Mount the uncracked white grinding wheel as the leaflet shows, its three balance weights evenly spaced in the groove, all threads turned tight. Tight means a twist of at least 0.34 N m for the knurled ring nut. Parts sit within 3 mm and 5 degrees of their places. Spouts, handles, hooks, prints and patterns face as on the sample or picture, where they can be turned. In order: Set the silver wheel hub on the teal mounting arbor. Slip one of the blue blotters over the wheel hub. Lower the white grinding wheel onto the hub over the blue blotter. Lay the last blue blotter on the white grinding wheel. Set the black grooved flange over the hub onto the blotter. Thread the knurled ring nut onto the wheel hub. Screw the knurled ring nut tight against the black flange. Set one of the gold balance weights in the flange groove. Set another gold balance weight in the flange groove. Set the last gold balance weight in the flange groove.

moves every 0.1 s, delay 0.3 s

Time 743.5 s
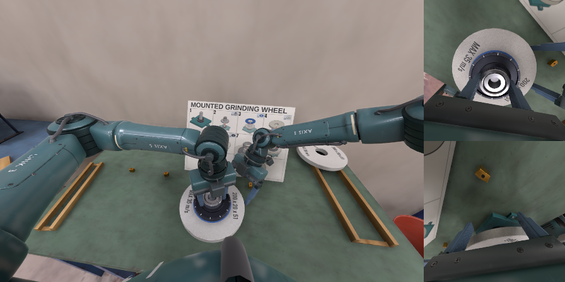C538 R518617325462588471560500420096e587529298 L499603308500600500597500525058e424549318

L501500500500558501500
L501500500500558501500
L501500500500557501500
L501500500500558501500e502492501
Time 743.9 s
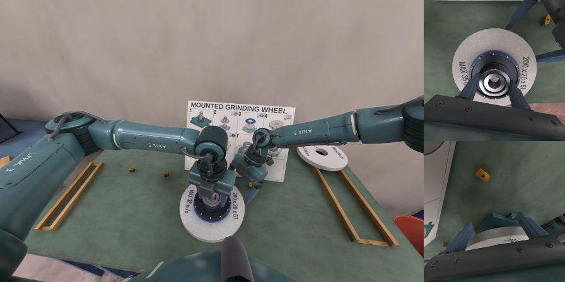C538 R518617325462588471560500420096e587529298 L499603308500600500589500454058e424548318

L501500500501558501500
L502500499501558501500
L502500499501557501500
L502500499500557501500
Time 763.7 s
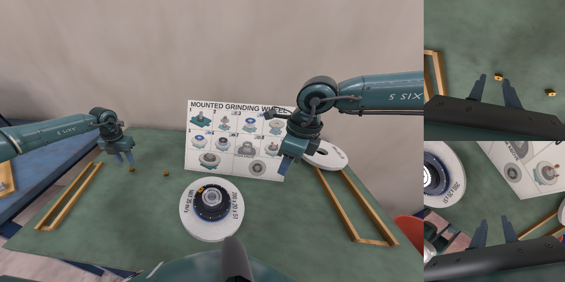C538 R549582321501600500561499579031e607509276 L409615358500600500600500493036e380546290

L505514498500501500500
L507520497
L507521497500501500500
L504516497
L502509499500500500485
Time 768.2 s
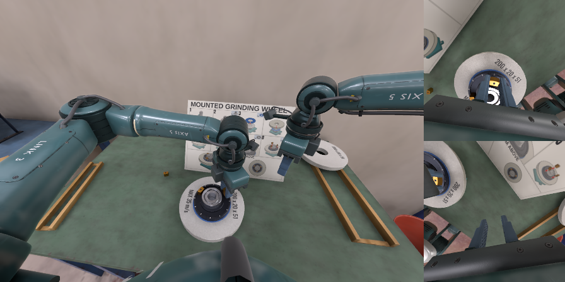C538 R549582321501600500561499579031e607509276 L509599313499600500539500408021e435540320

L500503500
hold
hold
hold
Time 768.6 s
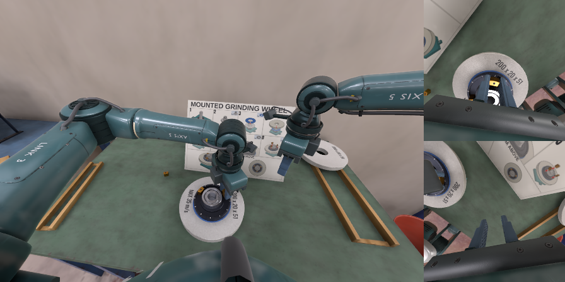C538 R549582321501600500561499579031e607509276 L509602313500600500540500408021e434541320

L500500500500500500510
L500500500500500500506
hold
hold
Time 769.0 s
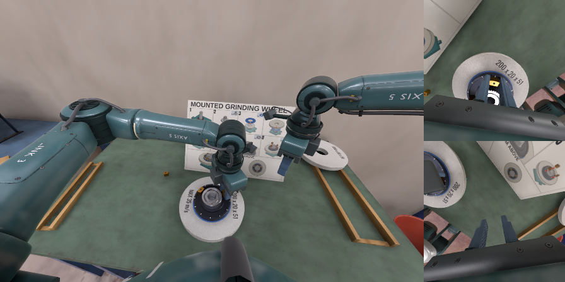C538 R549582321501600500561499579031e607509276 L509602313500600500540500408021e434542320

L500495500500500500504
L500488500
L494481503500496500500
L483478510500490500500
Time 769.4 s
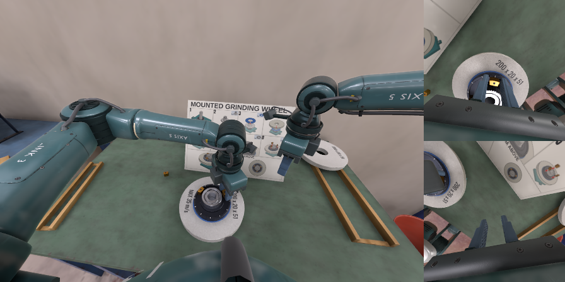C538 R549582321501600500561499579031e607509276 L509602313500600500540500408027e434542320

L470483519500481500500
L456494528500473500500
L449506532500468500500
L447515533500466500500
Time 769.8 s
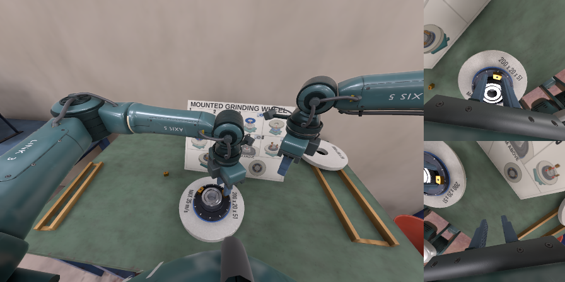C538 R549582321501600500561499579031e607509276 L506595315500600500546500411031e430538319

L448520532500466500505
L448521532500466500500
L448522532500466500500e469505483
L449522532500467501500e475506484
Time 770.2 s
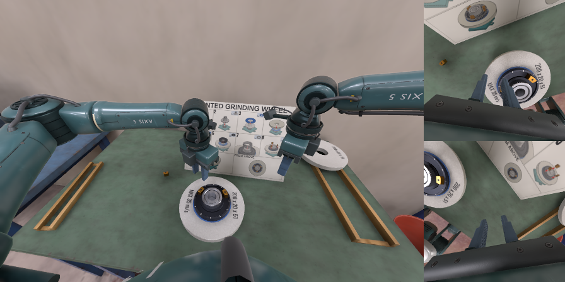C538 R549582321501600500561499579031e607509276 L487596327501600500579499439031e412539314

L451520531500468501500e478506485
L453520529500469500500
L461518524501474500500
L472518516501482501500
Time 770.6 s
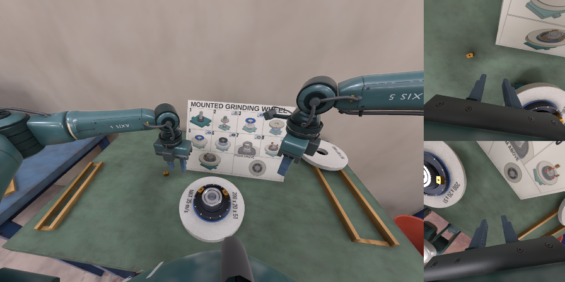C538 R549582321501600500561499579031e607509276 L466605341501600500599499484036e399542307

L485514509501491501500
L494509504500496500500
L499504501
hold
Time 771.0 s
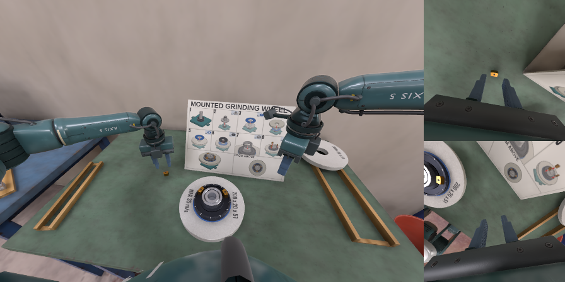C538 R549581321501600500561499579031e607509276 L450613351500600500598500521036e393545302

hold
hold
hold
hold
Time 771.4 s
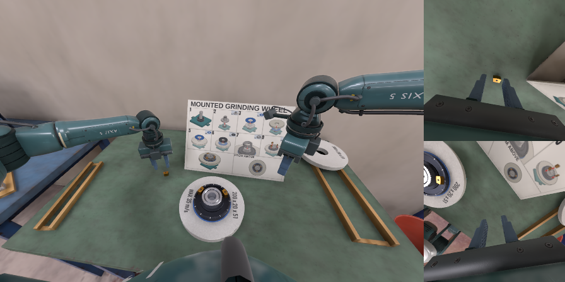C538 R549581321501600500561499579031e607509276 L448615352500600500597500525036e393546302

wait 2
L503507499500500500495
L505513498
L506519496
L506519496
L505515497
L503508499500500500484
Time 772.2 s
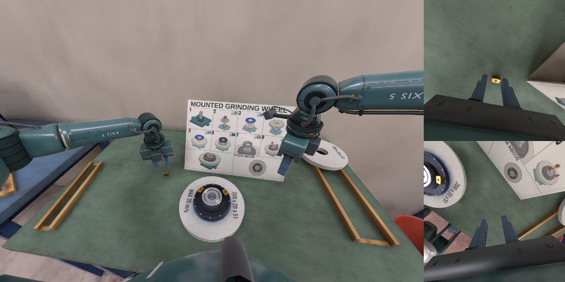C538 R549581321501600500561499579031e607509276 L449618351500600500597500524031e393548303

hold
hold
hold
L500499499
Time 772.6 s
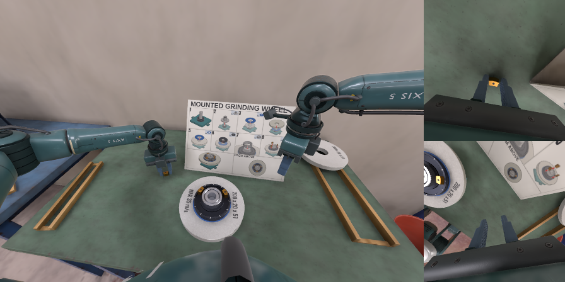C538 R549581321501600500561499579031e607509276 L451624350500600500597500525022e395550303

L500493499500500500490
L501485499500503500500
L506478494500513500500
L512475487500525500500
L517477481500536501500
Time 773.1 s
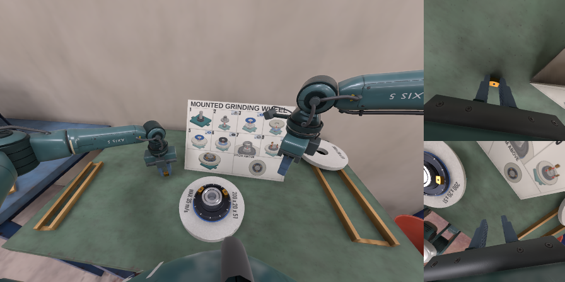C538 R549581321501600500561499579031e607509276 L451623350500600500597500525021e395550303

L520480478500544501500
L522482476499548500500e503490503
L523482475499549500500e506489505
L523482474499549500500e506490505
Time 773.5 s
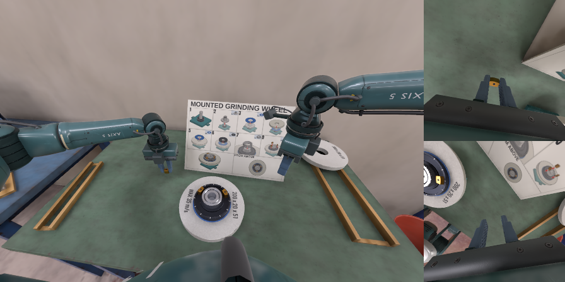C538 R549581321501600500561499579031e607509276 L455614345500600500600500492021e394546303

L523482474499550500500
L523481475499549500500
L523482474500550500500
L523481475500550500500
